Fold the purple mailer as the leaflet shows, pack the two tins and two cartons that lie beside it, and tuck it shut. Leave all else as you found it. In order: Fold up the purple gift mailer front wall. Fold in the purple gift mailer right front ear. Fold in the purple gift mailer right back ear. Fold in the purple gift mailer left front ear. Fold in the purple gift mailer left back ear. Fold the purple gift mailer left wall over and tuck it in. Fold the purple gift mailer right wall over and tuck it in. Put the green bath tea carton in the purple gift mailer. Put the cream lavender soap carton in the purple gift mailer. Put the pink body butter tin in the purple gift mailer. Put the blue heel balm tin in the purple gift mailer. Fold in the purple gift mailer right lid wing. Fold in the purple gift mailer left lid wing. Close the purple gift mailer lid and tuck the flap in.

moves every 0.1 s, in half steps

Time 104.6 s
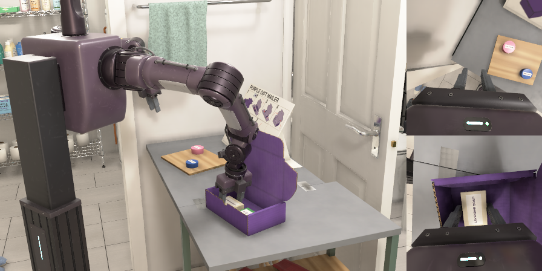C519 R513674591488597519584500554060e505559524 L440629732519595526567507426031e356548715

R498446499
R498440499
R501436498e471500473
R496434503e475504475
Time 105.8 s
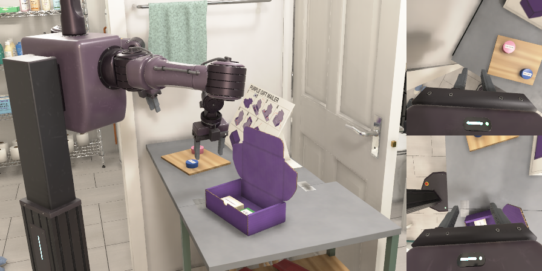C519 R496640620492596525593498536074e511557532 L440629732519595526567507426031e356548715

R472498603506526501500
R479504604508526502500e541492610
R486508603508526502500
R492508604507526499500
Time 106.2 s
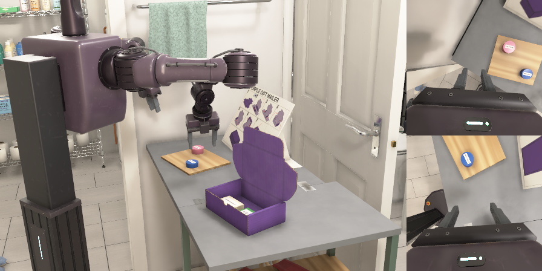C519 R491640644497595531599498517074e521556556 L440629732519595526567507426031e356548715

R490508604506526501500
R490504604506526501500
R492502604506526501500
R492502604507524499500e487504602
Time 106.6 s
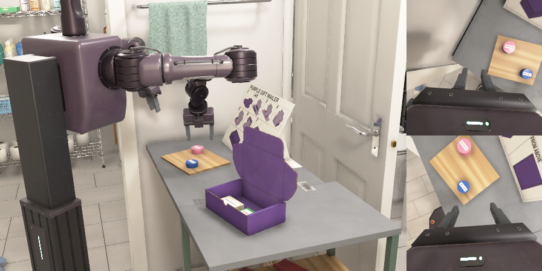C519 R489641668503594535600498497074e521557581 L440629732519595526567507426031e356548715

R491508602507524499500e480504598
R491510602506522501500e470506595
R491514602506520501500
R493518603504518500500
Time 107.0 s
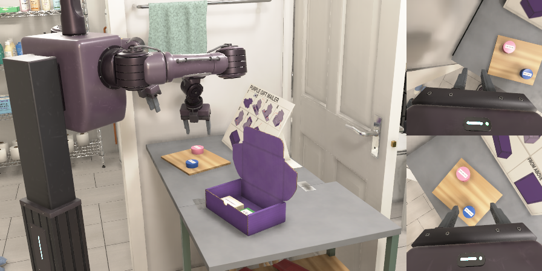C519 R487643691508592538598499479074e515559602 L440629732519595526567507426031e356547715

R494522601504514500500
R495528599504512500500
R495538590
R496544580
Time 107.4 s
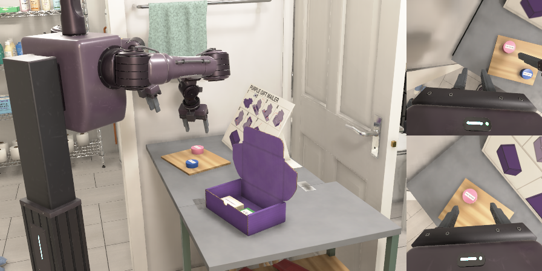C519 R485649714511592538596500471074e503564621 L440629732519595526567507426031e356547715

R498550555
R499550531e461522531
R503532511
R504510500
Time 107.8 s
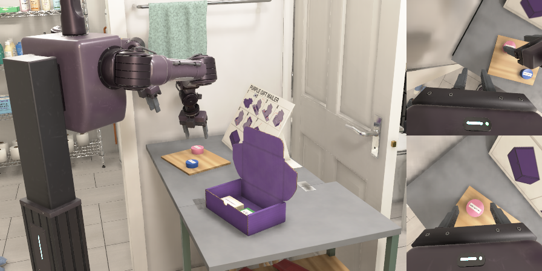C519 R484658723511592538596500471074e494569628 L440629732519595526567507426031e356548715

hold
hold
hold
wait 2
R500500496
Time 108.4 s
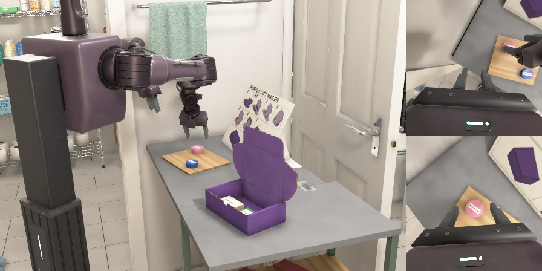C519 R485658723512591539596500471074e494569628 L440629732519595526567507426031e356548715

hold
hold
hold
R500528496
R500552496
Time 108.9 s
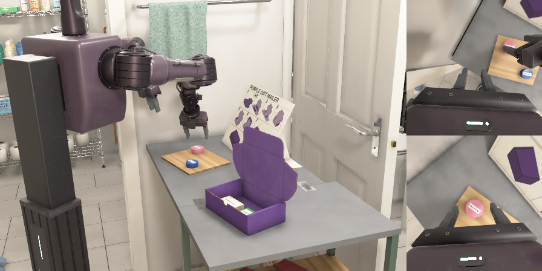C519 R485661723512591539596500471074e494570628 L440629732519595526567507426031e356548715

R500556496
R501546498
R499538497
R500530496500502500460
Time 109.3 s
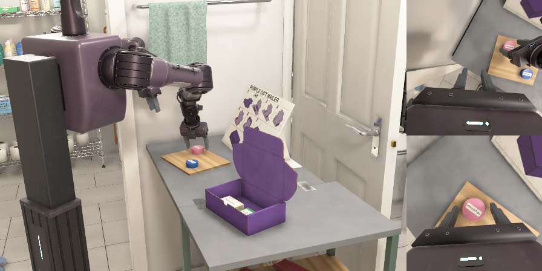C519 R485671723511592539596500471074e490577629 L440629732519595526567507426031e356548715

R502518496500502500460
R501508498501500498460
R499504497501500498460
R499502497500500500460
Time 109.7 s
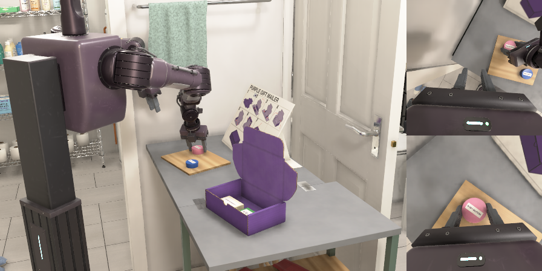C519 R485674723513591539595499470055e489578629 L440629732519595526567507426031e356548715

R499502497501500503490
R499502497502500501490
R499502497500500500490
hold
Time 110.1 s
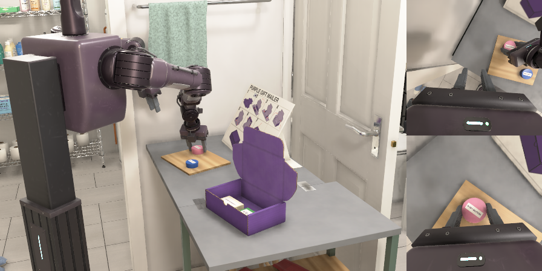C519 R485674723512591539595500470054e489578629 L440629732519595526567507426031e356548715

hold
hold
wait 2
R499486497
R501470494
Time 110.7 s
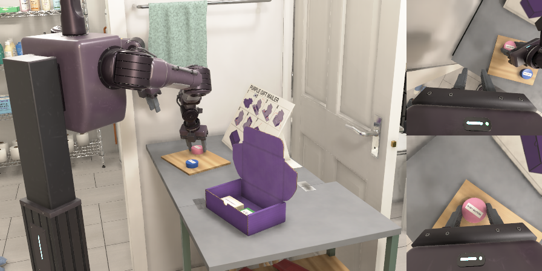C519 R484673723512591539596500470054e490578629 L440629732519595526567507426031e356548715

R505454473e540466480
R509450446e562458460
R513464421500502500500
R515482404500506500500
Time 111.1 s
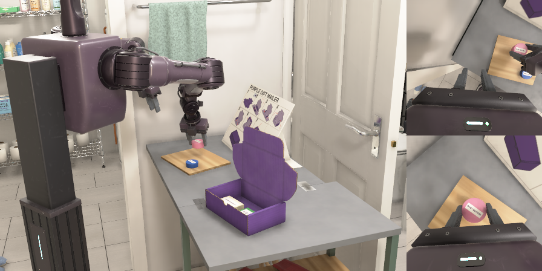C519 R486663712512591539595500470054e502571620 L440629732519595526567507426031e356548715

R514494397500510500500
R514500397500514500500
R514504397500516500500e539498430
R515508395500518500500e534494432
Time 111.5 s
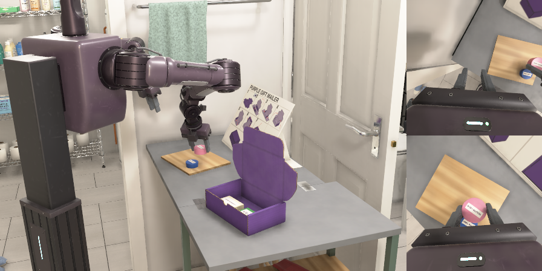C519 R489663690516591538592500461054e513570604 L440629732519595526567507426031e356548715

R515510395500520500500
R515510395498520499500
R517508396498522499500
R517506396500522500500
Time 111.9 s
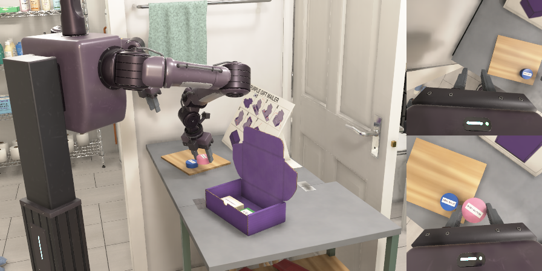C519 R493664667523591534584499446054e519570588 L440629732519595526567507426031e356548715

R514498397500522500500e514490426
R512490396500524500500e510486426
R519480401500524500500e507484418
R527474403499522502500e500476410
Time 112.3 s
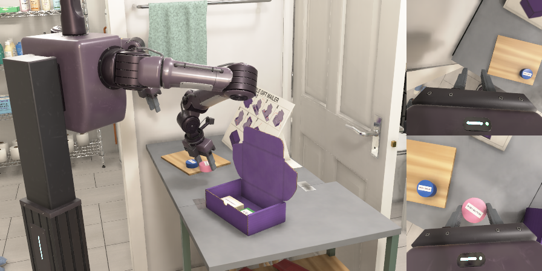C519 R496661644528591530573500432054e521567570 L440629732519595526567507426031e356548715

R536470406500520500500
R543468410500520500500
R552468415500520500500
R557468419500518500500
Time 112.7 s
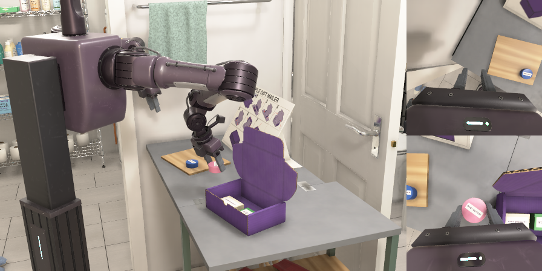C519 R506654624532591525562500422054e517561545 L440629732519595526567507426031e356548715

R558472420500514500500
R560476421500512500500
R565482421500508500500
R561496424e430488420
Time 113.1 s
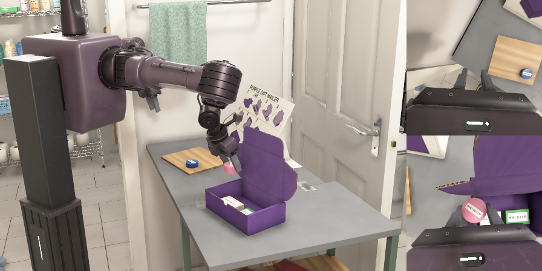C519 R519648607534591522555500416054e504557521 L440629732519595526567507426031e356548715

R548520444e451496451
R531540462
R517530482
R504512493500502500500
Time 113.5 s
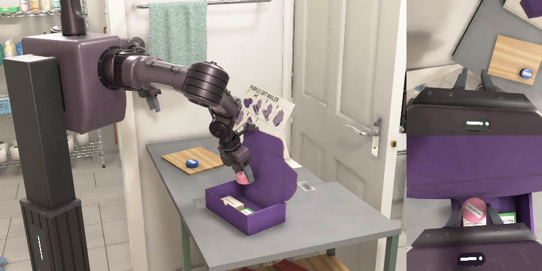C519 R527654598534591522555500416054e497556515 L440629732519595526567507426031e356548715

hold
hold
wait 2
R498502499
R497504501
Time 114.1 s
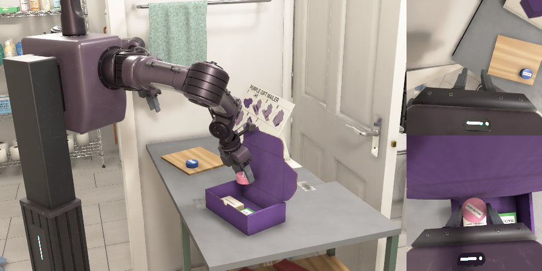C519 R527653598534591522554500416054e497556515 L440629732519595526567507426031e356548715

hold
hold
hold
R500524500
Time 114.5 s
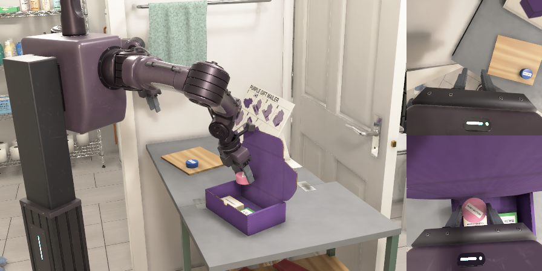C519 R527654599534591522554500416054e497556515 L440629732519595526567507426031e356548715

R498548499
R498562499
R498568499
R499562497
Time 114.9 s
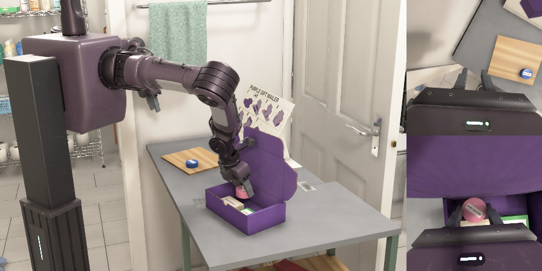C519 R526668599534592522554500416054e503558521 L440629732519595526567507426031e356548715

R499550497
R499538497
R498528499500500500510
R500516500500500500509
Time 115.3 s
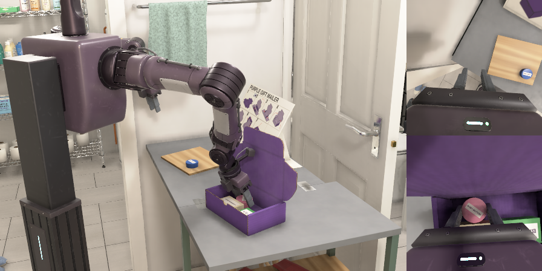C519 R526675599534591522554500416055e507560526 L440629732519595526567507426031e356548715

hold
R501504498
hold
hold
hold
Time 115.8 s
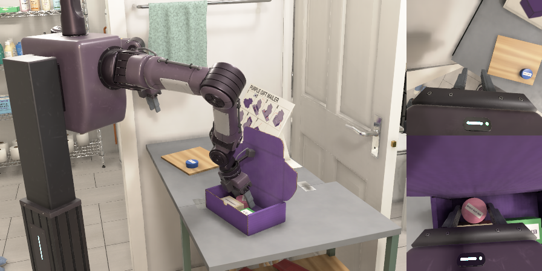C519 R526676599534591522554500416063e507560526 L440629732519595526567507426031e356548715

hold
hold
R498482499
R499462497
R499448497
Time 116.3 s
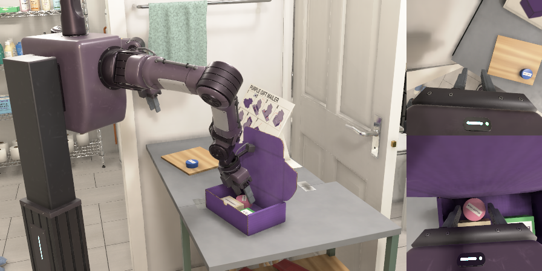C519 R526670598534591522554500416063e505558523 L440629732519595526567507426031e356548715

R500438500
R500436500e468494467
R498434504500498500500
R485430519498492499500
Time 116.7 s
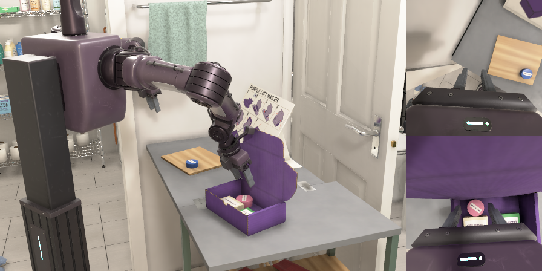C519 R526654599534591523555500417063e499557516 L440629732519595526567507426031e356547715

R470430536497486501506
R454444557496478503500
R445460570494472503500
R443472574491468504500
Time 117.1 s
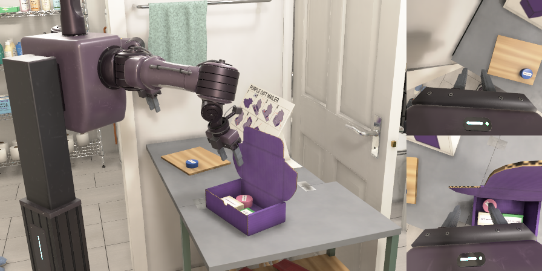C519 R515643613528593525570498428069e504557522 L440629732519595526567507426031e356547715

R444480572491466504500
R443486565493466505500
R445490561495464504500
R448494560495464504500
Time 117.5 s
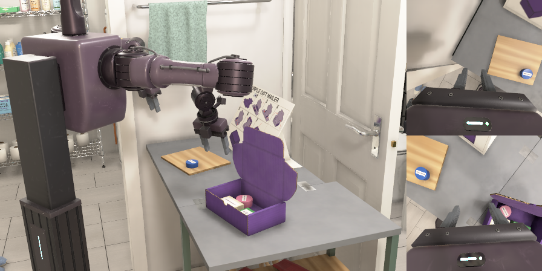C519 R503639627518595526586497450069e515558540 L440629732519595526567507426031e356547715

R450496560495466504500e529492581
R454498561495466504500
R456502561495464504500
R460504563496464503500
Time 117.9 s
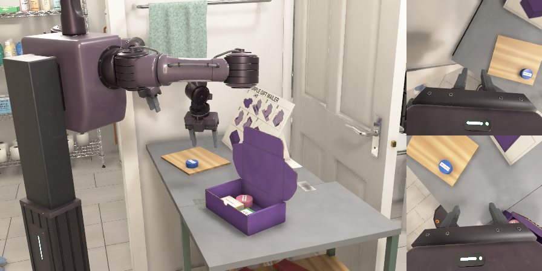C519 R493639642508596526597499475069e521557558 L440629732519595526567507426031e356547715

R467504566497466501500
R471506568497466501500
R473506572499464502500e499498574
R474510575499464502500e495496577
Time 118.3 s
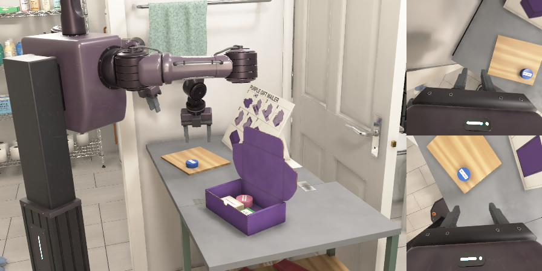C519 R487640658500597525600499502069e522557576 L440629732519595526567507426031e356548715

R476516575499464502500e490498578
R478528579498466499500
R479538582498466499500
R482554572500468500500
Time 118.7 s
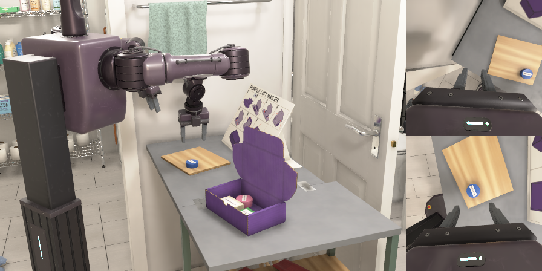C519 R482647676494597522596500529069e518558595 L440629732519595526567507426031e356548715

R486564560500474500500
R491562538500484500500
R494554520500492500500
R500534504
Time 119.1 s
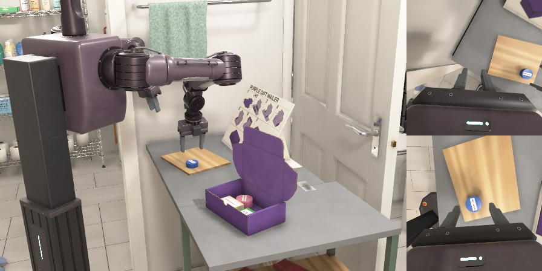C519 R480659684491598520592500539069e513565606 L440629732519595526567507426031e356548715

hold
hold
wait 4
R502500496
hold
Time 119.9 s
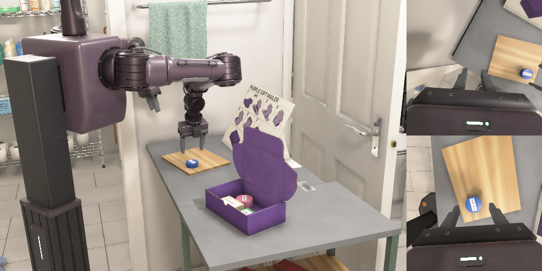C519 R480660684491597521592500539069e513565606 L440629732519595526567507426031e356548715

hold
hold
R500524496
R498548495
R497554496e491520509
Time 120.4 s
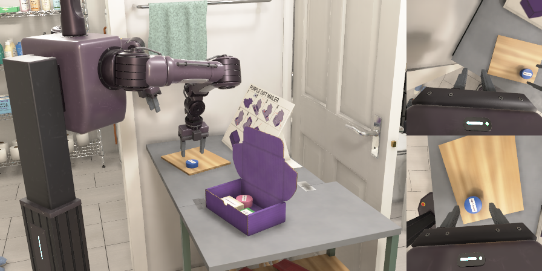C519 R480665684491597520592500539069e512568606 L440629732519595526567507426031e356548715

R499546497
R499538497
R502530496500500500460
R500518496500500500460
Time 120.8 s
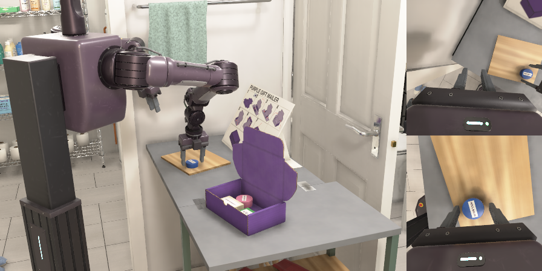C519 R480673684491598520592500539069e510572608 L440629732519595526567507426031e356548715

R499508497502500501460
R498502499502500501460
R501500498500500500460
R501500498500500500490
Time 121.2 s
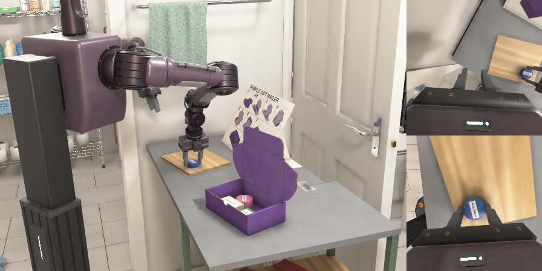C519 R480674684491597521592500539050e510572608 L440629732519595526567507426031e356548715

R501500498500500500490
R501500498500500500490
hold
hold
R499502497
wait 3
R501486498
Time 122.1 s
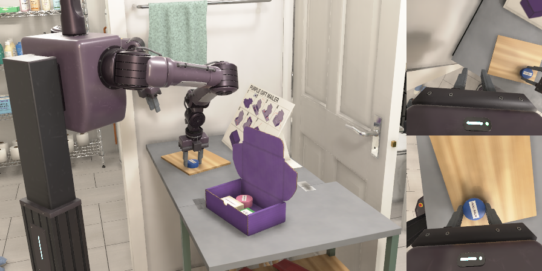C519 R480674684491597520592500539050e510572608 L440629732519595526567507426031e356548715

R501468494
R505450478500504500500
R508442455500508500500
R514452426500514500500e534468436
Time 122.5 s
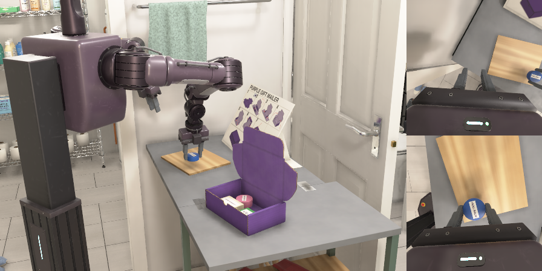C519 R481664679492597521593500536050e514567602 L440629732519595526567507426031e356548715

R518472406500518500500
R519488397500522500500
R519498397500526500500
R519504397500530500500
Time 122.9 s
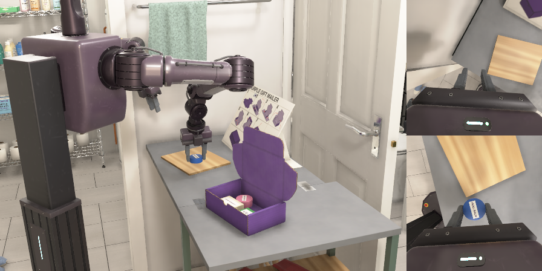C519 R485660658496597522598499520050e521564582 L440629732519595526567507426031e356548715

R521504396500530500500
R528500397500532500500
R537494400500534500500
R547484407497534501500e484480394
